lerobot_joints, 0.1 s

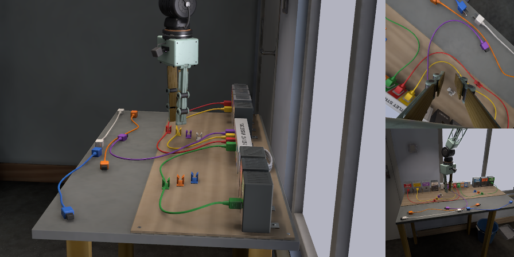R joints -38 53 93 -1 32 7, 698 526 900, 2 1 -100, -53 85 0, 36. Torso joints 222. Base. Camera 820 -1160 1330, -4 96 -27, 100 5 3
{"j1.pos": -38.3, "j2.pos": 53.0, "j3.pos": 93.4, "j4.pos": -0.6, "j5.pos": 32.4, "j6.pos": 6.9, "grip.pos": 21, "t1.pos": 222.2, "forward.pos": 0.0, "left.pos": 0.0, "turn_left.pos": 0.0}

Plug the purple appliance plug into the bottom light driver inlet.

{"j1.pos": -40.2, "j2.pos": 51.9, "j3.pos": 97.5, "j4.pos": 0.1, "j5.pos": 29.6, "j6.pos": -1.3, "grip.pos": 21, "t1.pos": 222.3, "forward.pos": 0.1, "left.pos": 0.0, "turn_left.pos": 0.0}
